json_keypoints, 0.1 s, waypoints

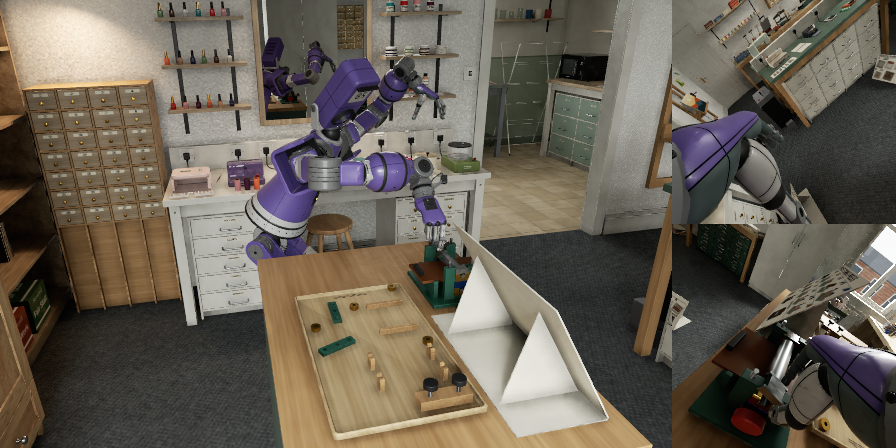R 539 -365 972, 4 1 -100, 49 -87 1, 17, tips 16 25 124, 15 71 126, 7 44 67, -10 41 59. L 402 381 1205, 0 0 -100, -94 -34 0, 96, tips 15 12 123, 21 -106 124, 4 -106 125, -13 -107 122. Base. Camera 679 -1718 1580, -29 88 -37, 95 30 -2
{"right": {"points": [534.0, -366.3, 1091.8, 529.6, -348.3, 971.7, 547.8, -381.0, 972.0], "thumb": [15.7, 24.9, 124.4], "index": [14.8, 70.8, 125.5], "middle": [6.7, 44.0, 66.5], "ring": [-10.0, 41.5, 58.8]}, "left": {"points": [402.5, 380.6, 1325.2, 347.7, 360.8, 1205.3, 456.8, 400.3, 1205.0], "thumb": [15.1, 12.0, 123.1], "index": [21.1, -105.7, 124.2], "middle": [4.0, -106.2, 125.3], "ring": [-12.5, -106.9, 121.6]}, "base": [0.0, 0.0, 0.000]}

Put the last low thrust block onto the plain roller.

{"right": {"points": [535.1, -367.3, 1091.9, 531.9, -352.1, 972.1, 545.6, -377.4, 972.0], "thumb": [15.0, 30.7, 124.4], "index": [14.8, 65.6, 125.5], "middle": [5.9, 43.6, 73.8], "ring": [-10.0, 40.3, 66.4]}, "left": {"points": [402.9, 379.9, 1325.3, 348.0, 360.6, 1205.4, 457.4, 399.1, 1205.2]}, "base": [-0.2, -0.2, 0.000]}
